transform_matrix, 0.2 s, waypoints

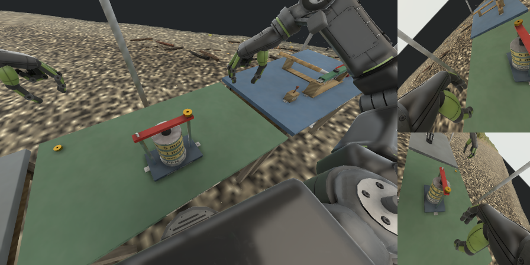R 415 -323 1054, 0 0 -100, 53 85 0, 47, tips 15 16 124, 24 78 125, 7 77 126, -10 40 66, -22 39 60. L 562 253 1056, 0 0 -100, -62 79 0, 46, tips 15 -16 124, 24 -77 125, 7 -77 126, -10 -41 66, -21 -39 60. Base. Head -22 52. Camera 91 -29 1292, 57 -23 -79, -38 -93 0
right matrix: -0.847 0.531 0.000 0.415 0.531 0.847 0.000 -0.323 0.001 0.000 -1.000 1.054; gripper: 0.047; thumb: 0.015 0.016 0.124; index: 0.024 0.078 0.125; middle: 0.007 0.077 0.126; ring: -0.010 0.040 0.066; little: -0.022 0.039 0.060
left matrix: -0.785 -0.619 0.002 0.562 -0.619 0.785 -0.004 0.253 0.001 -0.005 -1.000 1.056; gripper: 0.046; thumb: 0.015 -0.016 0.124; index: 0.024 -0.077 0.125; middle: 0.007 -0.077 0.126; ring: -0.010 -0.041 0.066; little: -0.021 -0.039 0.060
base: 0.000 0.000 0.000
head: -0.387 0.908

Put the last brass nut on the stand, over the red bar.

right matrix: -0.847 0.531 -0.001 0.415 0.531 0.847 0.000 -0.323 0.001 0.000 -1.000 1.054; gripper: 0.046; thumb: 0.015 0.017 0.124; index: 0.024 0.077 0.125; ring: -0.010 0.040 0.065; little: -0.021 0.039 0.059
left matrix: -0.672 -0.740 0.002 0.580 -0.740 0.672 -0.003 0.298 0.001 -0.004 -1.000 1.032; little: -0.021 -0.039 0.059
head: -0.384 0.907
